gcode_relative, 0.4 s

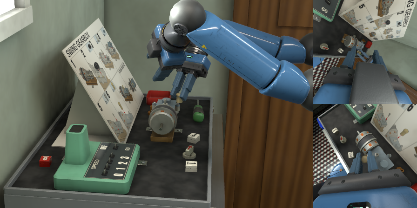R 612 -37 110, 25 61 -76, 93 -38 0, 19. L 648 130 238, 40 -63 -67, 36 -57 74, 52. Base. Camera 428 1333 596, 17 -92 -35, -98 -18 2

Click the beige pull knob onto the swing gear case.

T1 G91 G1 X28.8 Y-0.9 Z15.9 A0.2 B-0.1 C4.7 S0.0
